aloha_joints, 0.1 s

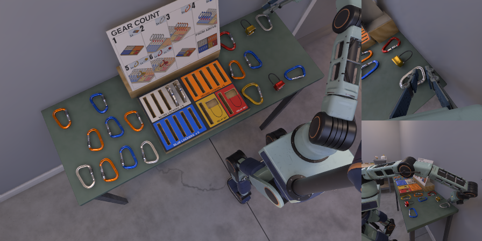R joints 44 70 17 43 24 78 -109, 648 -251 55, 27 60 -76, 91 -41 -1, 24. Torso joints 354. Base. Camera 33 536 1143, 28 -15 -95, -48 -88 0
[0.761, 1.230, 0.296, 0.756, 0.422, 1.359, -1.909, 0.17, 0.354, 0.000, 0.000, 0.000]

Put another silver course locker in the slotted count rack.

[0.754, 1.251, 0.295, 0.728, 0.418, 1.369, -1.910, 0.17, 0.354, 0.000, 0.000, 0.000]
